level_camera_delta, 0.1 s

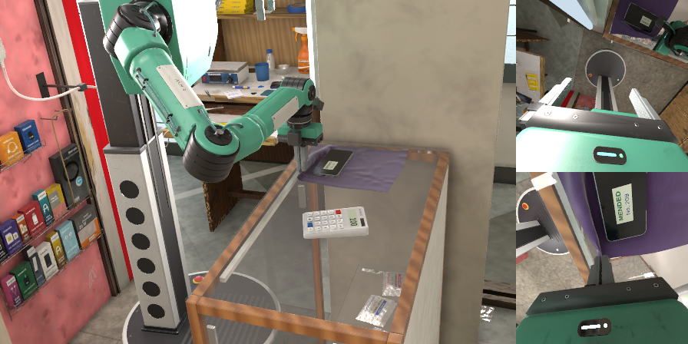R 52 683 1391, -1 100 0, 89 0 -46, 2. L -8 321 1662, 0 100 0, -25 0 -97, 110. Camera 723, -4 44 89, 100 10 0

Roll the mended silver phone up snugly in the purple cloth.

R532502486500496500502 L500500500500500500500
